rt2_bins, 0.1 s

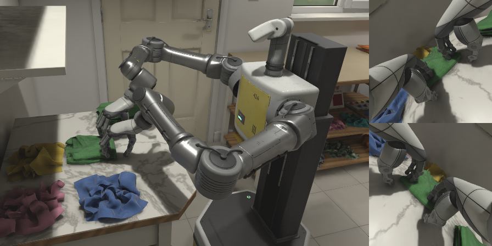R 636 -90 821, 16 5 -99, 95 26 17, 41, tips 14 22 134, 25 80 136, 6 80 136, -11 80 132. L 636 22 821, 17 -5 -98, -95 25 -18, 40, tips 14 -23 134, 25 -79 135, 7 -79 135, -12 -80 132. Base. Camera 734 960 1457, -30 -82 -49, -95 31 5

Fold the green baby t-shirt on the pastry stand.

0 129 128 128 127 127 128 171 128 131 128 128 127 128 128 128 128 128 126 128 128 128 128 128 127 128 164 128 126 128 128 129 128 128 128 128 128 129 128 128 128 128
